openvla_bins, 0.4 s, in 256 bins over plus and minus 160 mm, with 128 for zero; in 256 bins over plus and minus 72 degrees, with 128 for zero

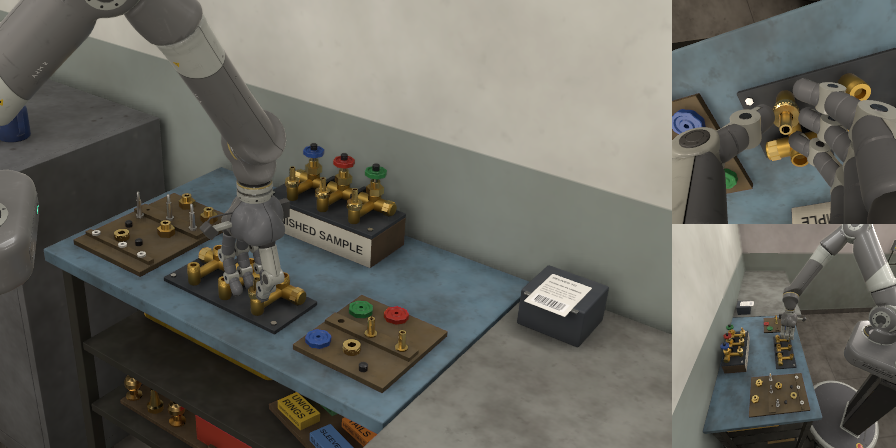R -140 107 1572, -2 88 48, -56 -41 72, 23, tips 0 -22 175, 30 17 177, 0 25 179, -30 17 177. Base. Camera 917, 2 -88 -48

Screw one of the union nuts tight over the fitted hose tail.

127 129 128 126 201 168 14 128 128 128 128 128 127 128 127 127 128 128 127 128 128 128
